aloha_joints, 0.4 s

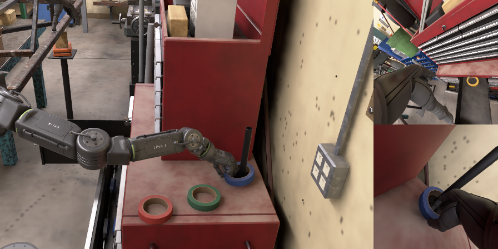R joints 51 69 -41 50 50 -44 30, 541 -727 180, 17 -16 -97, 69 -69 23, 16, tips 13 26 104, 20 54 105, 5 54 106, -8 34 56, -18 33 50. L joints 165 2 -116 81 132 -77 65, 405 -73 567, 0 0 -100, -100 0 0, 81, tips 13 10 103, 18 -89 104, 3 -90 105, -11 -90 102, -24 -88 86. Torso joints 732. Camera -353 -1263 955, 68 54 -50, 65 -76 5
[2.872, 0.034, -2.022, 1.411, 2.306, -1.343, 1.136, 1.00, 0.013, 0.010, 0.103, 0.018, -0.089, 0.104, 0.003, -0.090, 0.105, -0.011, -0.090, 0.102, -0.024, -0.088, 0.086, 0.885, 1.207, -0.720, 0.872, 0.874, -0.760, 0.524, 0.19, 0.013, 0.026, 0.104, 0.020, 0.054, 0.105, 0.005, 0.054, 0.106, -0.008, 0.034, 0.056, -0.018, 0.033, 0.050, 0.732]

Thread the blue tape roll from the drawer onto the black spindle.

[2.873, 0.036, -2.022, 1.412, 2.306, -1.343, 1.136, 1.00, 0.013, 0.010, 0.103, 0.018, -0.089, 0.104, 0.003, -0.090, 0.105, -0.011, -0.090, 0.102, -0.024, -0.088, 0.086, 0.896, 1.213, -0.717, 0.885, 0.873, -0.778, 0.522, 0.01, 0.014, 0.037, 0.101, 0.019, 0.048, 0.104, 0.005, 0.048, 0.104, -0.008, 0.034, 0.051, -0.017, 0.033, 0.046, 0.732]
